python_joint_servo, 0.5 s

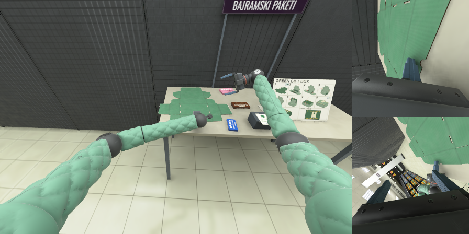R joints 56 34 -19 56 106 -94 38, 987 -419 231, 13 92 -36, -40 -28 -87, 110. L joints 61 7 -83 82 7 -72 -11, 905 -208 18, 82 -6 -57, -57 4 -82, 0. Torso joints 654. Base. Camera 152 -12 644, 78 -6 -63, -7 -100 0
right.servo_j([0.978, 0.598, -0.336, 0.969, 1.843, -1.634, 0.656])
right.gripper.move(0.110)
left.servo_j([1.073, 0.128, -1.441, 1.433, 0.128, -1.264, -0.195])
left.gripper.move(0.000)
torso.move(0.654)
base.move(0.000, 0.000, 0.000)

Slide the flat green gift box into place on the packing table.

right.servo_j([0.979, 0.597, -0.336, 0.966, 1.843, -1.634, 0.655])
left.servo_j([1.051, 0.158, -1.461, 1.551, 0.108, -1.347, -0.160])
